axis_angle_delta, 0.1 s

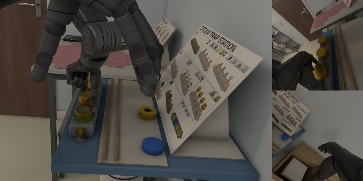R 473 -340 282, 0 0 -100, 100 0 0, 96, tips 15 -12 123, 21 106 124, 4 106 125, -13 107 122, -28 104 102. L 451 52 63, 0 0 -100, 42 -91 0, 36, tips 15 -12 124, 15 -82 125, 6 -44 74, -10 -40 66, -22 -39 60. Base. Camera 478 -603 386, 15 90 -41, 99 -12 11

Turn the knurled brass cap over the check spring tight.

right position: 0.0 0.0 0.0; rotation: 0.41 -0.90 -0.14 0.1
left position: 0.0 0.0 0.0; rotation: 0.04 0.04 -1.00 1.5; gripper: 3.2; thumb: 0.0 -0.4 0.0; index: 0.0 0.4 0.0; middle: 0.0 0.0 0.0; ring: 0.0 0.0 -0.1; little: 0.1 0.0 0.0
base: 0.0 0.0 0.0
